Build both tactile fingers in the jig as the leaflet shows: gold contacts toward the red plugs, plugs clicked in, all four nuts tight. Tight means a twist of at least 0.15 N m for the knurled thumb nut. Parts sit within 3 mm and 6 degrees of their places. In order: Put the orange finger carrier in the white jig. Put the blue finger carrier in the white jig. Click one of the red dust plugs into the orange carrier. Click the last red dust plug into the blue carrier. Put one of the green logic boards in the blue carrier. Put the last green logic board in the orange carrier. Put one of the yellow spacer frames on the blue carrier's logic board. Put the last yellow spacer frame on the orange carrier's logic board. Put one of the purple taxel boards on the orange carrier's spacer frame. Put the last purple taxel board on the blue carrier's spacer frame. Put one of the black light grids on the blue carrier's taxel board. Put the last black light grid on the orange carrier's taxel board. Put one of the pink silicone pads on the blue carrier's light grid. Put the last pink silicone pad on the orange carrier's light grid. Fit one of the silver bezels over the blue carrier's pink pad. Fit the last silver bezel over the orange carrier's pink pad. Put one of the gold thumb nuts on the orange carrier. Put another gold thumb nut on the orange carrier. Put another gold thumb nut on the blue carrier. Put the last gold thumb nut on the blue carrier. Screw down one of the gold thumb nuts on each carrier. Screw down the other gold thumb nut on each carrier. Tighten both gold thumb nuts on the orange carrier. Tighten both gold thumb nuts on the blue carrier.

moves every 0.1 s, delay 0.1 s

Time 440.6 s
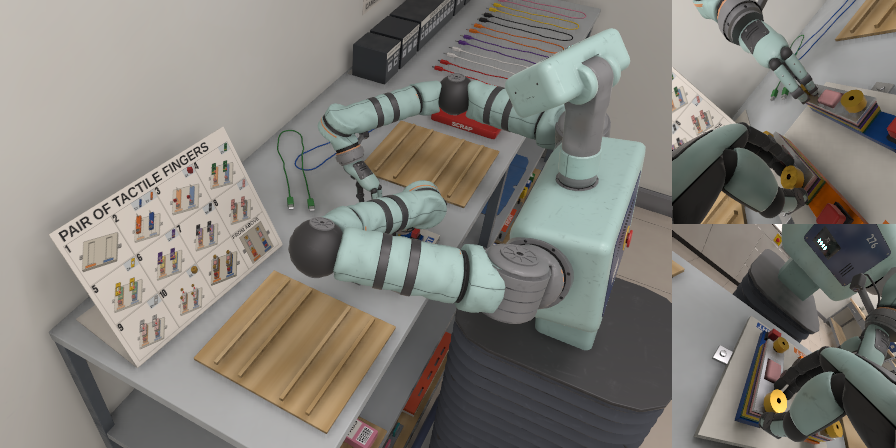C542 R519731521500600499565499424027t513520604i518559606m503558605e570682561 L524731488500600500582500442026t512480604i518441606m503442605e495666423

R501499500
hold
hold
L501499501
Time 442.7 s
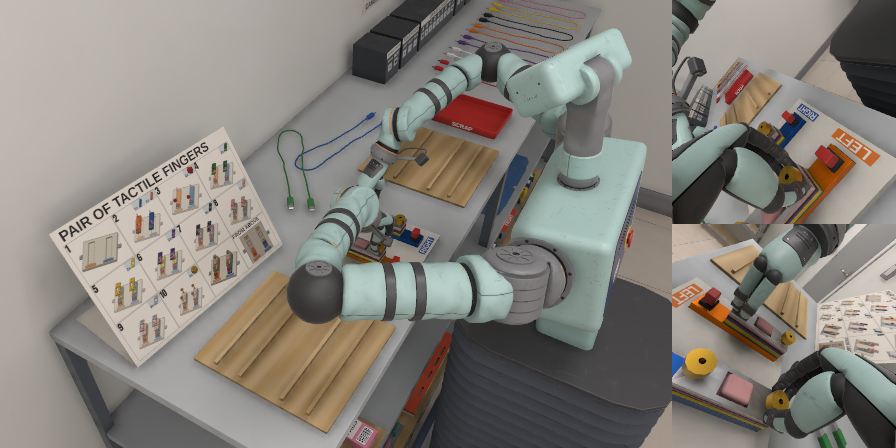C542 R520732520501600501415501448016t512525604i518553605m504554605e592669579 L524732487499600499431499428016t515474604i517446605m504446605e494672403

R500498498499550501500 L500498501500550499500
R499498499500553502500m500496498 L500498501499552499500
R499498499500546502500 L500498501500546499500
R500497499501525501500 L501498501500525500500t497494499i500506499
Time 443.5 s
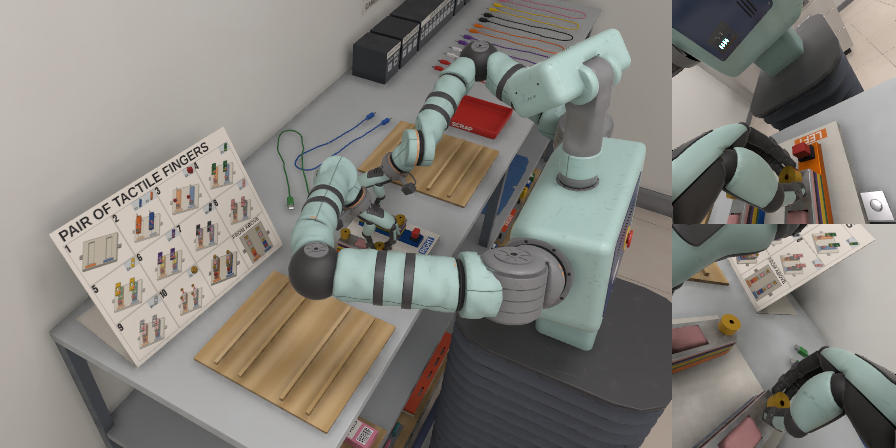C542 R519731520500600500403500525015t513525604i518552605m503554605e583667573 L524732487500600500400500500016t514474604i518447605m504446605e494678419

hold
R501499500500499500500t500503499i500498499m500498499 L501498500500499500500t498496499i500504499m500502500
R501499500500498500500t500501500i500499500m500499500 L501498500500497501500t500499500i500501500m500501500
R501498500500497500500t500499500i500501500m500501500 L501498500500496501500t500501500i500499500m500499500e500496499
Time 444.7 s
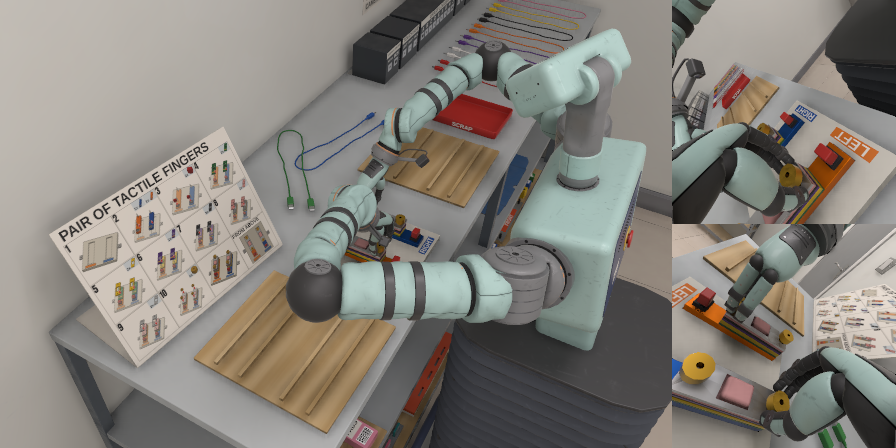C542 R520731521500600501435501424024t513521604i518557605m503558605e592673579 L524732488499600499457498410026t514479604i518441606m504441605e494667401

R501499500499453500500m500501500 L503499500500454500500i499500500e500500500
R501499500499453500500 L503498500501454500500e498517506
R501499499500451499500t500499500 L501498501502451501500
R501498499501448499500 L500498501501447501500
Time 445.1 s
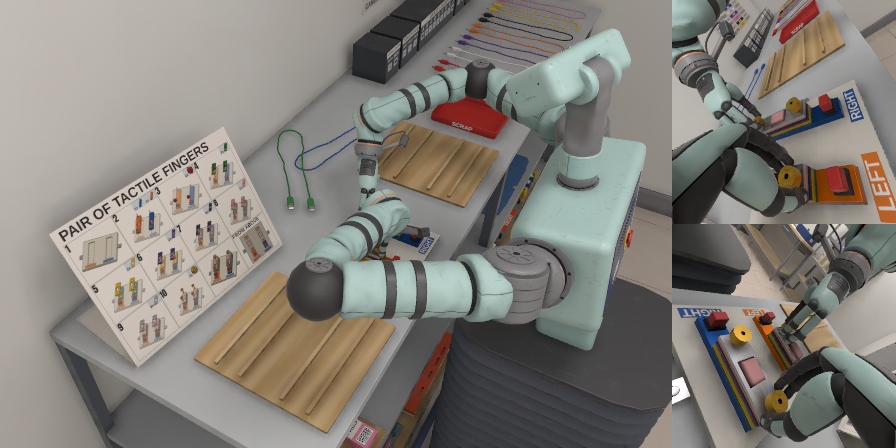C542 R520732521500600500501500400026t513520604i518558605m503559605e583681573 L525732488501600498527498404026t513480604i517441606m504441605e494670403

R501498500501446500500 L501497501501445501500
R501499500501449500500 L502497501501449502500
R501499500501468500500 L502498501500469502500
L501498500499489502500
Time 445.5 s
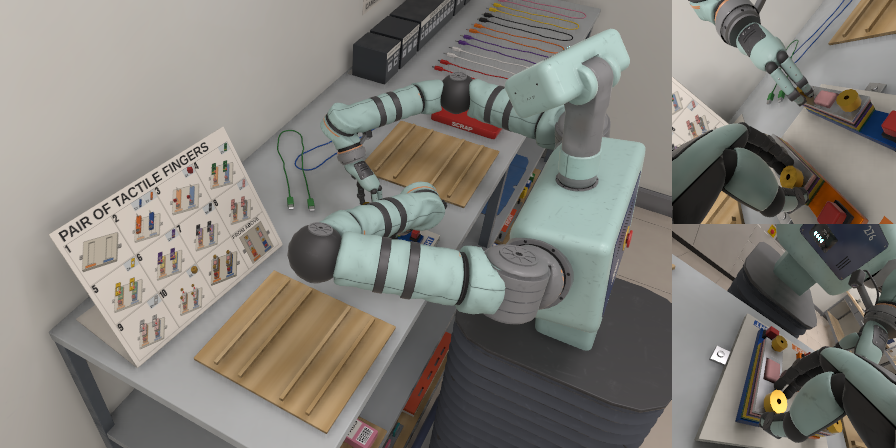C542 R519732521499600499564500423026t513520604i518558605m503559605e570682562 L525732488501600500581500441026t513480604i517441606m504441605e494667422

hold
hold
Rt500502500i500498500m500497500 L501499500500501500500
R501499500501502499500t500504500i500496500m500495500 L501499500500502500500
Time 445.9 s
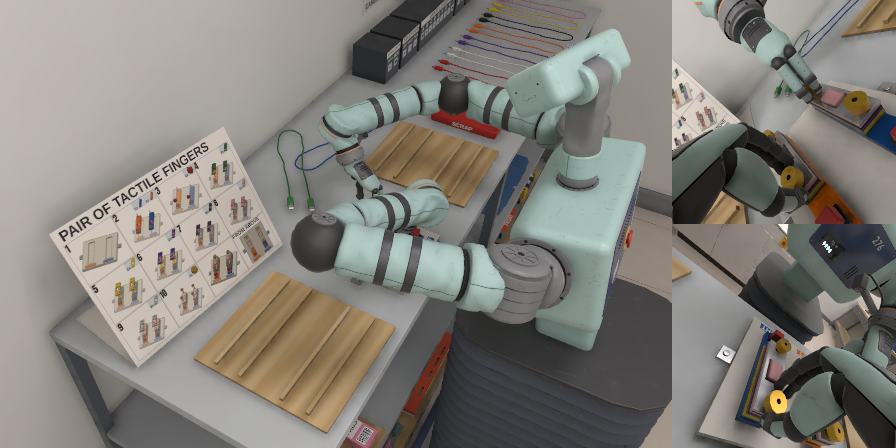C542 R520732521500600500565500424026t513520604i518558605m503559605e570681562 L525731488500600500582500443026t513480604i517441606m504441605e495666423

R501499500500503499500 L501499499500503500500
R501498500500507500500t500504500i500496500m500495500 L501499499500508500500
R502498499500526501500t500501500i500501500m501500500e515500516 L501499499500525500500
R503499499500545501500t500504499i500498499m500500499 L502499499500544500500
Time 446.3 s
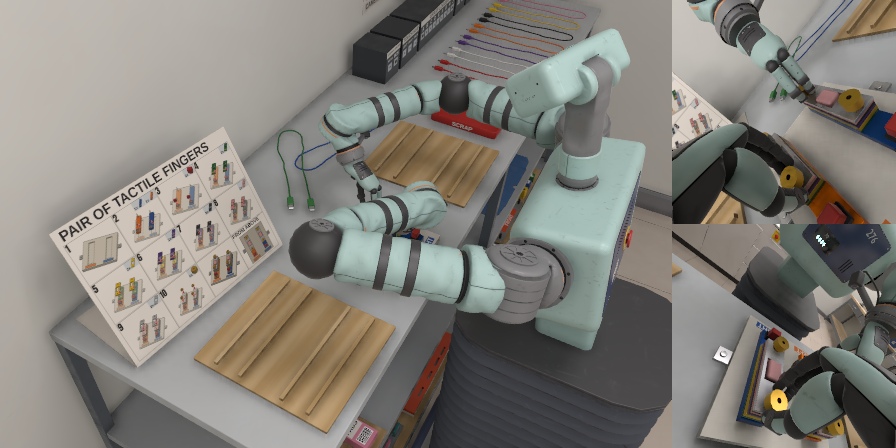C542 R520732521500600501548500413019t513523604i518554605m503554605e573681565 L524732488500600499570499428026t513480604i517441606m504441605e494669417

R503498499500553500500t501508498i499496499m500499499 L502498498500553500500
R502498499500554500500t501508498 L501499498500555499500
R501498499499551501500t502509498i500496499m500497500 L500498499501552499500
R501498499499549501500i500495499 L499498499501549499500
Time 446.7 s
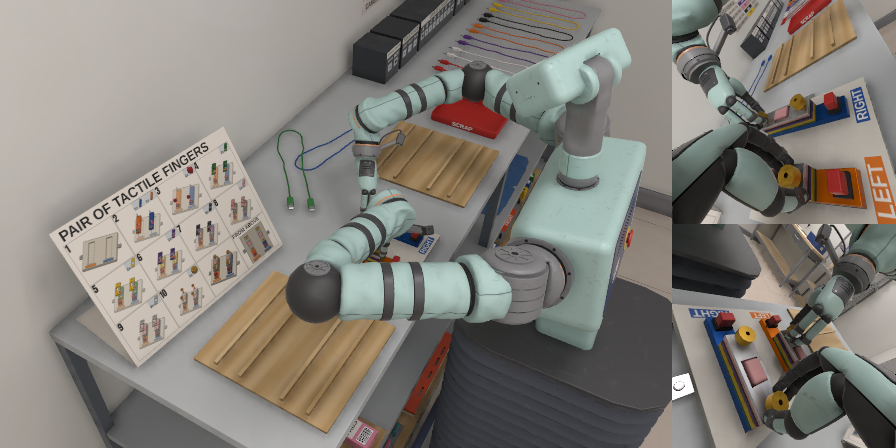C542 R520732521501600501472502404017t512524604i517554605m503554605e588679577 L525732487499600498497498400026t513480604i517441606m504441605e494670400

R501498499500548501500e518475511 L499498500501547499500
R501498499500549501500m500497499 L499498501501548499500
R501499498499549501500 L500497500501549499500
R501499497499548501500 L501497500500550498500
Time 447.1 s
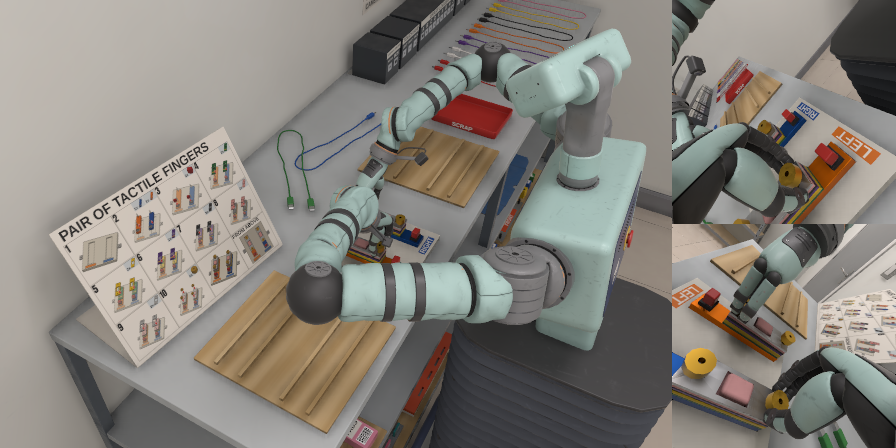C542 R520732520501600501415502448016t511525604i518554605m503553605e592669579 L524732487499600499431498427026t513480604i517441606m504441605e494672403

R501498498500550501500 L502498500500551499500
R500498498500553501500 L502498500500552499500
R500498498500546502500 L502498500500545499500
R500497498501525502500 L502498500500525500500
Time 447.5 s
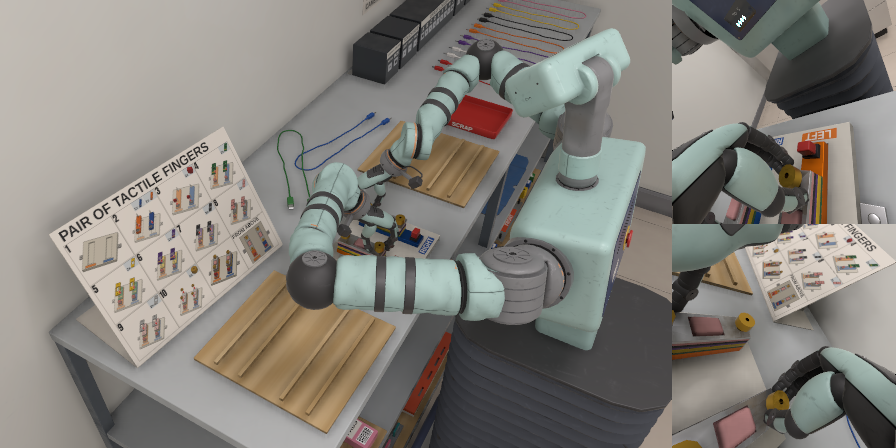C542 R519732520501600499402501519016t511525604i518554605m503553605e585667574 L524732488500600500400500492026t513480604i517441606m504441605e493678417

Rt504508498
hold
R501498499
hold
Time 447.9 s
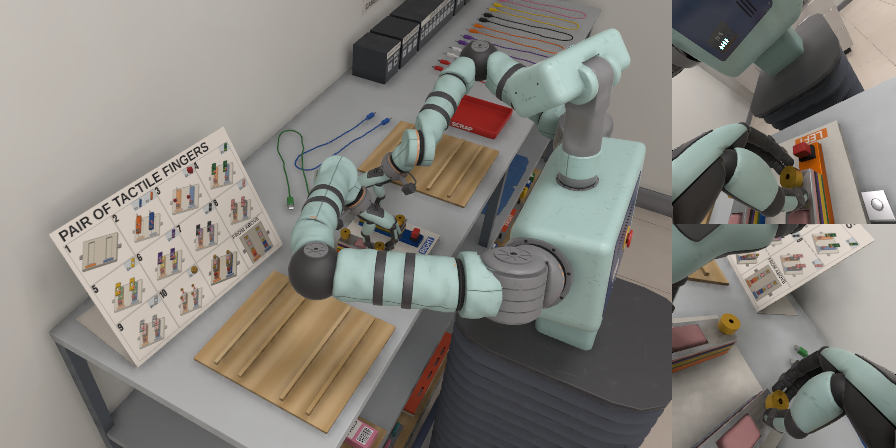C542 R519732520500600500403500525016t512525604i518554605m503553605e583666573 L524731488500600500400500499026t513480604i517441606m504441605e493678419

hold
L501499500500501500500
R501498498
L501498499
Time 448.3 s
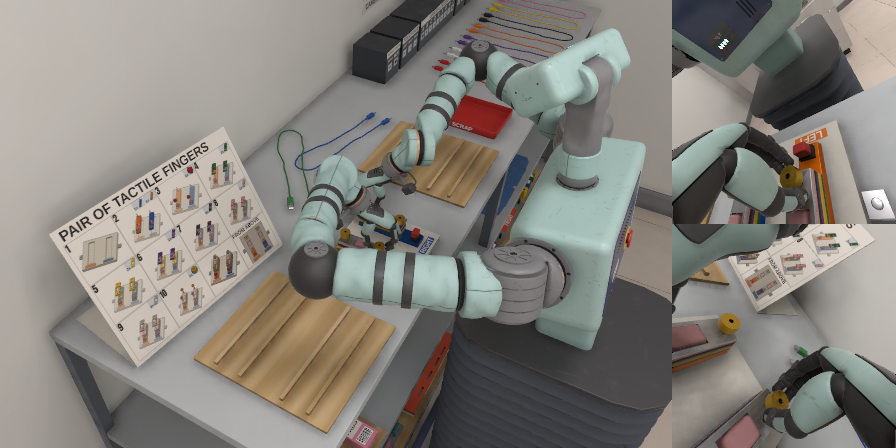C542 R519732520500600501403500525016t512525604i518554605m503553605e583666573 L524732488500600500400500500026t513480604i517441606m504441605e494678419

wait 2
Rt503507499
R502498499t501503499i500498499m500499499
Rt500499500i500501500m500501500 L501499500
Ri500501500m500501500
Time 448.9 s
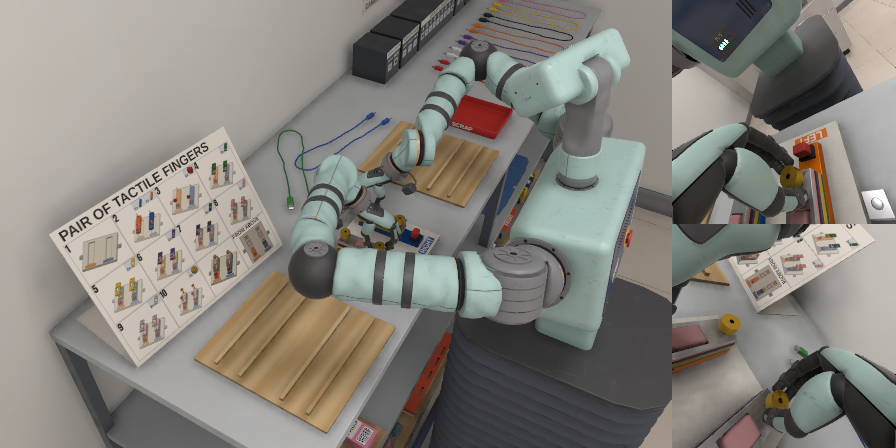C542 R519732520500600500403500525018t512525604i518555605m503554605e583666573 L524731488500600500400500500026t513480604i517441606m504441605e494678419

Rt500498500i500501500m500502500
R501497499t500497500i500502500m500502500 L501497499
R501492499i500503500m500502500 L501492499e500493502
R501487499i500502500m500502500 L501487499
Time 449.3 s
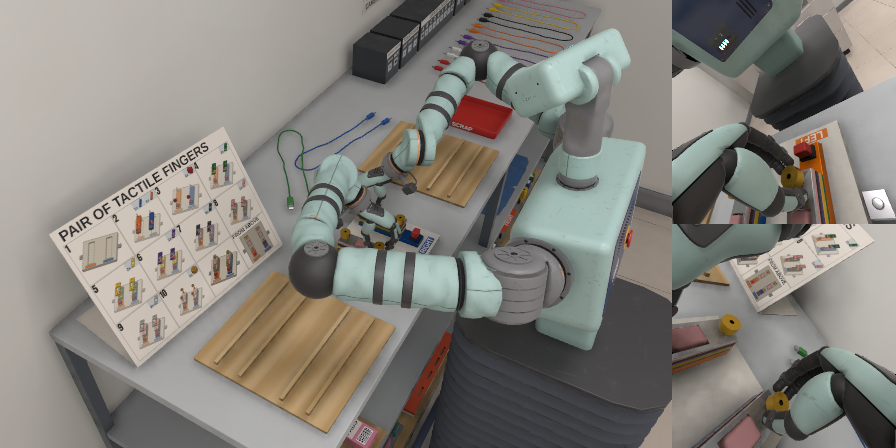C542 R519730520500600500403500525023t512522604i518557605m503557605e583665573 L524730488500600500400500500026t513480604i517441606m504441605e493677420

R501485499 L501485499
R501485500 L501486500
R501491500t501499500 L501491500
Ri500501500
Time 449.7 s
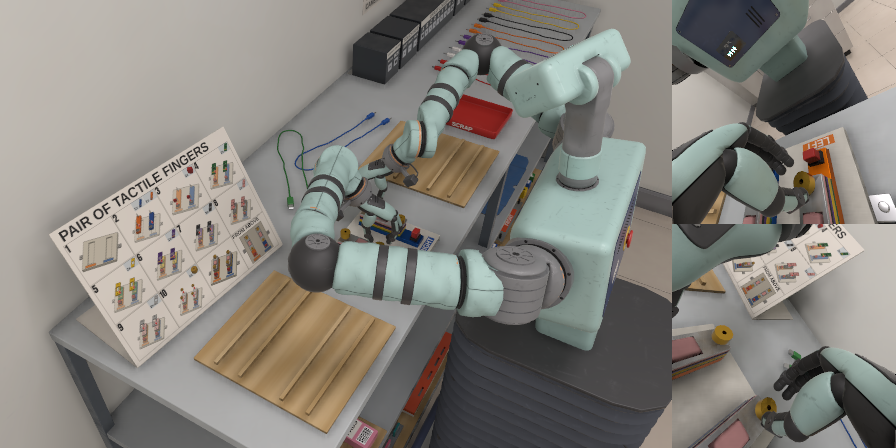C542 R520725520500600500403500525025t512521604i518558605m503558605e584662573 L524725488500600500400500500026t513480604i517441606m504441605e494673419

Rm501501500
hold
R501498499 L501498499
Lt499504501i500495501m500503498
Lt499513502i498486502m500514488
Lt500523501i497476500m501520474
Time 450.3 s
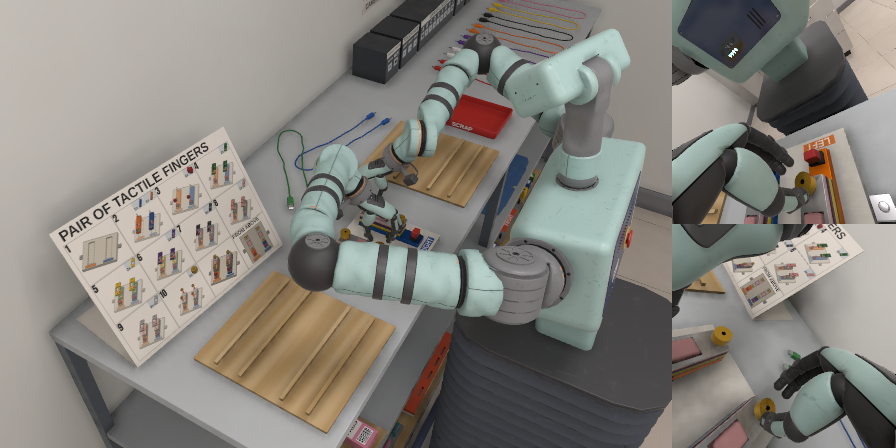C542 R519725520500600500403500525026t513521604i518559605m504559605e584662573 L524725488500600500400500500028t513482605i517439606m504443604e494673419

Lt500526498i496476497m501517466
Lt500519497i497483496m501509473
Lm501501484
Lm501501492
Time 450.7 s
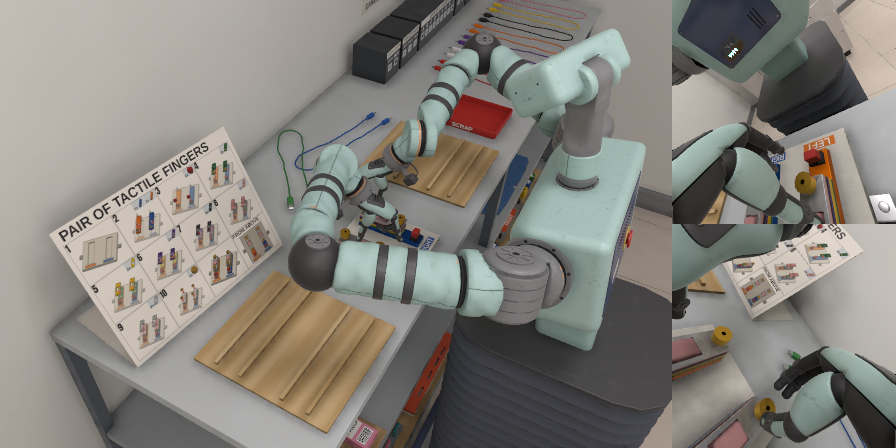C542 R519725520500600500403500525026t513521604i518559605m504559605e584662573 L524725488500600500400500500057t512508604i513414605m505463569e494673419

Lm500501495
Lm500501497
Rt500496501i499504501m500497498
Rt500487502i498514502m500486488
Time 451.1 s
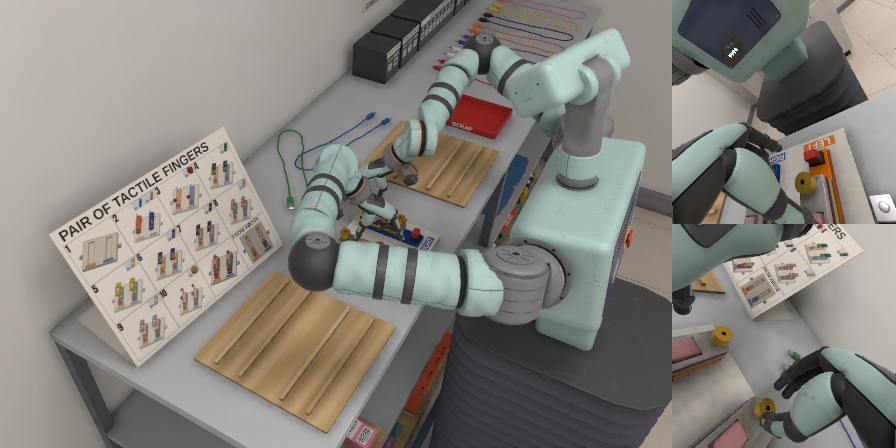C542 R519725520500600500403500525026t513520604i518559605m504559605e584662573 L524725488500600500400500500060t512510603i513412604m505463563e494673419

Rt500477501i496522500m501480474
Rt501474499i496524498m501483466
Rt501480497i497517496m501491473
Rm501499484
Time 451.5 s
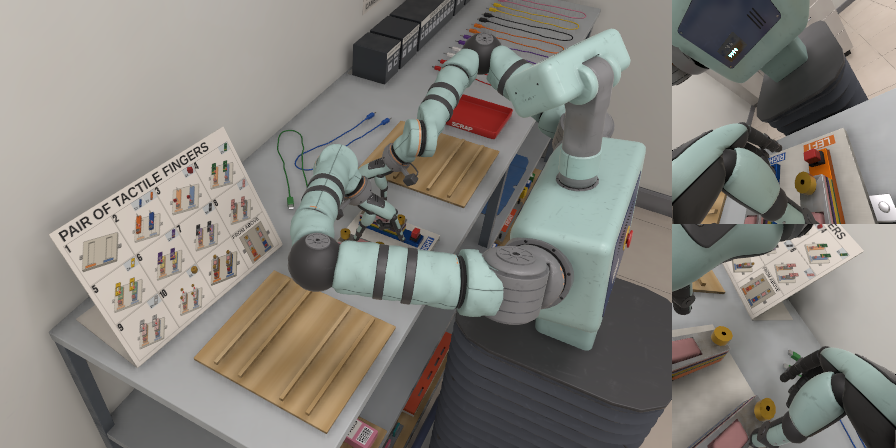C542 R519725520500600500403500525051t513497605i514583606m505538575e584662573 L524725488500600500400500500060t512510603i513412604m505463562e494673419

Rt500495499m500499492
Rm500499495
hold
hold
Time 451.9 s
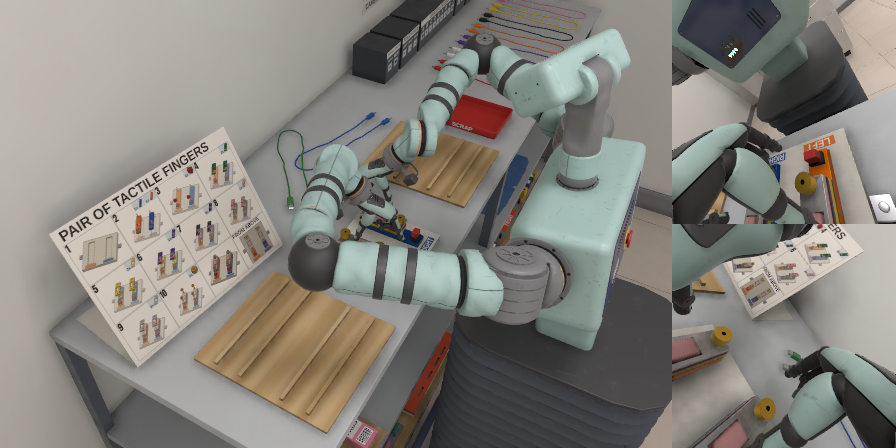C542 R519725520500600500403500525059t513489603i513585605m505537563e584662573 L524725488500600500400500500060t512510603i513412604m505463562e494673419

hold
hold
R500498498500496500500t500509500i500495499 L501499499500497500500t501495501i500506501
R499498496500492500500t500513497i500489492 L501500500500493500500t501491500i500511496
R498498494500489500500t500515490i500488490 L501501500500488500500t501489495i500512492
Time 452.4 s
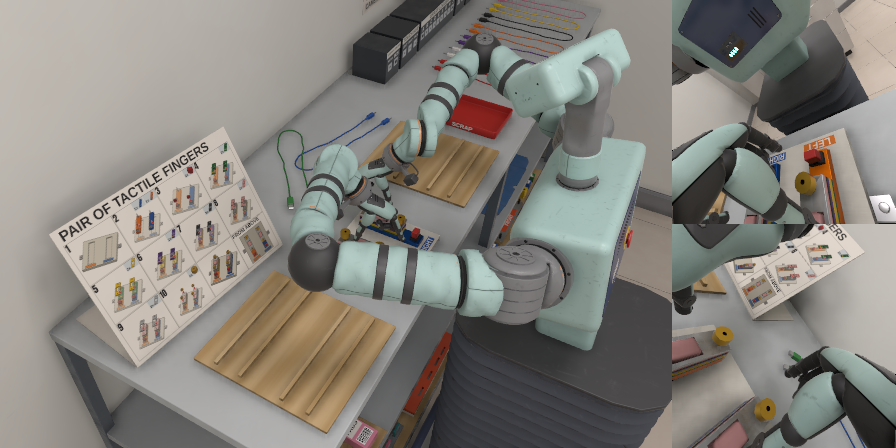C542 R519725519500600501402500521053t513494604i513582605m505536563e584663573 L524725488500600500400500496056t513508604i513416605m505463562e493673418

R498499493500485500500t500513487i500489487 L501502499500484500500t500487489i500509489
R497499492500483500500t500510490i500491492 L500502499500483500500t499489487i500509488
R496498492500483500500t500507496i500496498 L500502499500483500500t500489490i501510493
R496498492500482500500t500502499i500499499m500500499 L501502499500483500500t500496498i499500500
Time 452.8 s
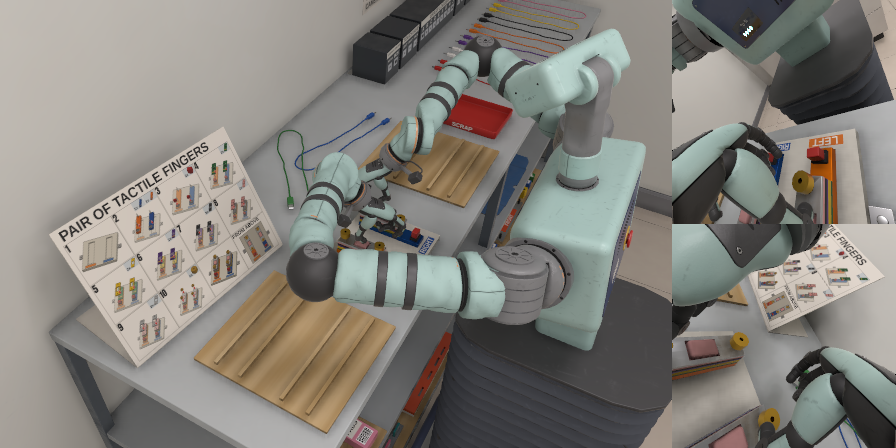C542 R517725516500600501400500498029t513510592i513567592m505536563e585665575 L524727488500600500404500473033t513492594i513431593m505463562e493674412

R497499492499482500500t500503499i500497499m501500500 L501502499500483500500t500497499i500503498m500500499
R496499492499483501500 L501502500500483500500t500499499i500504499m500501500
R496498492500483501500t500505498i501495498m500500499 L500502500500482500500t500495498i500502498m500500501e501496489
R497498492500482500500t500501499i500498500m499500500 L501502499501482500500i500503500m500500501
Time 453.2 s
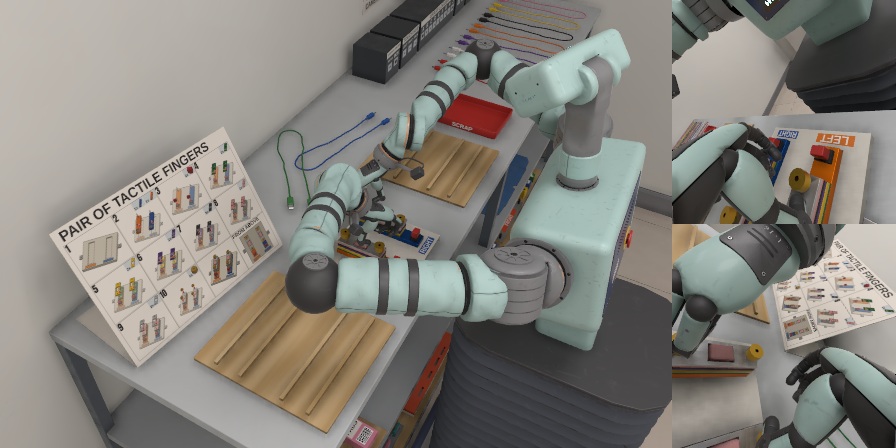C542 R515725513500600500404500471024t513513591i513564591m506536562e585667575 L524728488500600499414500449026t513488591i513436591m505464562e493673407

R497499492500482500500i500499500 L501502499501483500500t500498499i500502499m500500499
R497499492500482500500t500502500i500497500m500500499 L501502499500483500500i500502500m500500499
R496498492500482500500t500499500i500500501m500500501 L500502500500483500500t500501500i500501500
R496498493500483500500t500501500i500498500m501500500 L500502500500482501500t500498500i500503500m500500499
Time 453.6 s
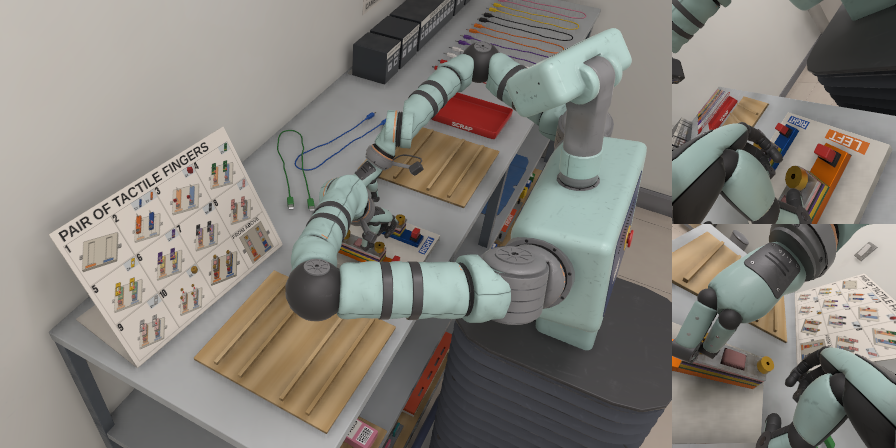C542 R513725509500600501416500446021t513515590i514561591m505536562e583669574 L524730488500600499431500427022t513485590i514437591m505464562e494671402

R497499492500483500500i500502500m500500501 L501503499500482501500t500501500i500501500m500500501
R497499492500482500500i500501500 L502502499500483500500t501499500i500499500
R496499492499482500500 L501501500500483500500m500500501e501491498
R496499492500482500500 L501502500500483500500t500499500
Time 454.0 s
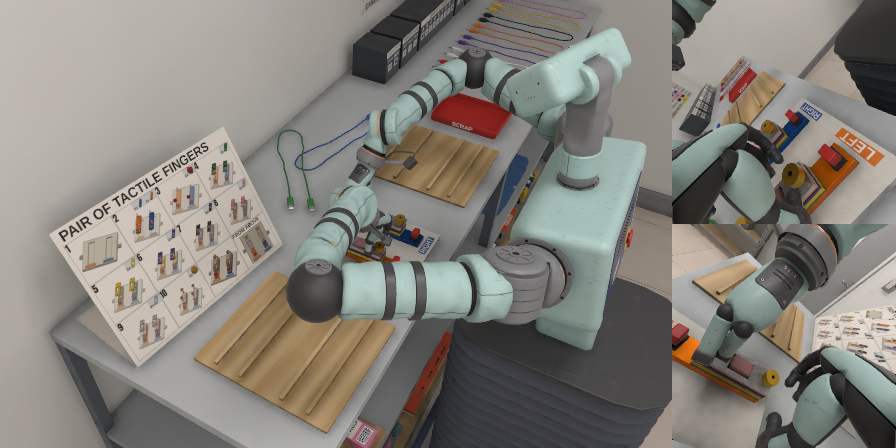C542 R511725506500600500433500426021t513516590i514562591m505536562e580673571 L524731488500600499453499412021t514485590i514438591m505464563e494667400

R497499492500482500500 L501502500500483500500
R497499493500483500500 L501502499500482500500
R497500493500483501500 L501502499500482500500
R497500492500482501500 L501502499500483501500
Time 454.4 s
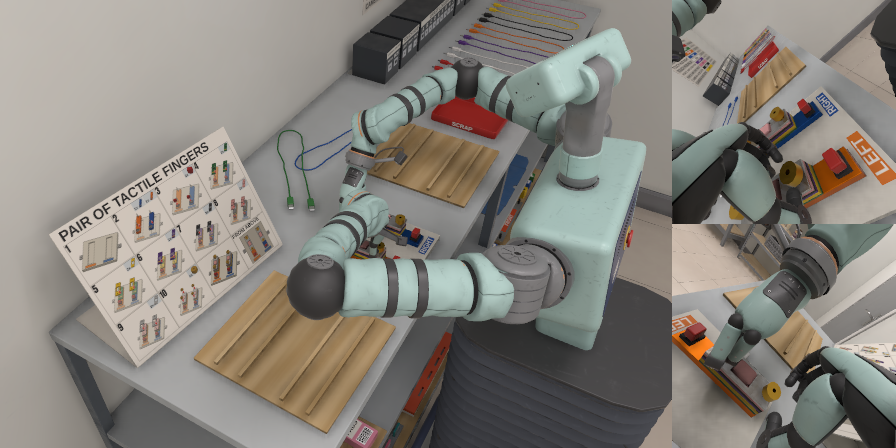C542 R509725503500600500455500410021t513516590i514562592m505536562e575677567 L524733488500600499478499402021t514484590i514437591m505464563e495666400

R497501492500482500500 L501502500501484501500
R497502493500483500500 L501502500501487500500
R497503493500483500500 L502500500500491500500
R498504494500483500500 L502499500500495500500
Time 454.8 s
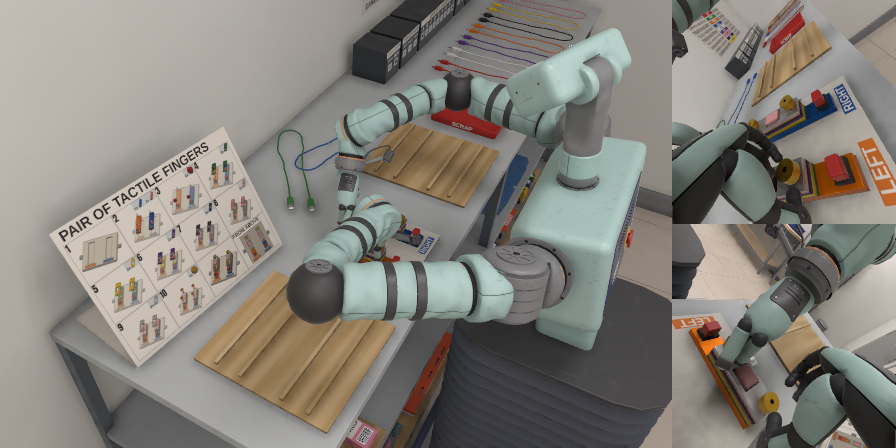C542 R507726500500600500481500402021t513516590i514562592m505536562e570682561 L523734488500600500500500400021t513484590i514437591m505464563e494669400

R498505495501483500500
R499506496501483500500 L501499500
R500507497500484500500
R501511499500490500500e493505489
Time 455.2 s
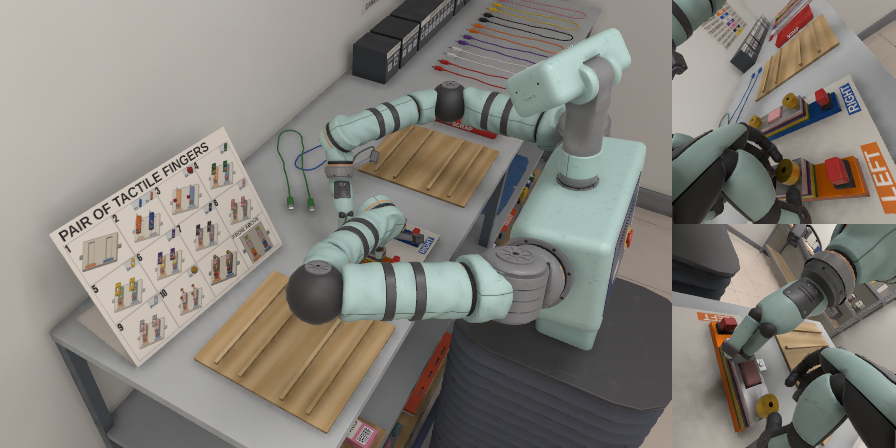C542 R506730498501600500508500400021t513516590i514562592m505536562e565685554 L523734488500600500503500400021t513484590i514437591m505464563e494669400

R501514500500496500500
R501509501
R502502500501500501500
hold
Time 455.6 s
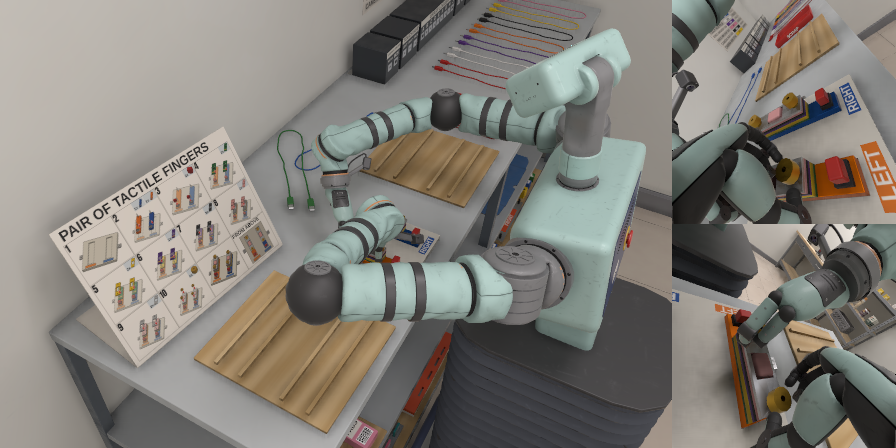C542 R506735498501600500514500401021t513516590i514562592m505536562e564686553 L523734488500600500502500400021t513484590i514437591m505464563e494669400

R502498500500500500500
hold
hold
hold
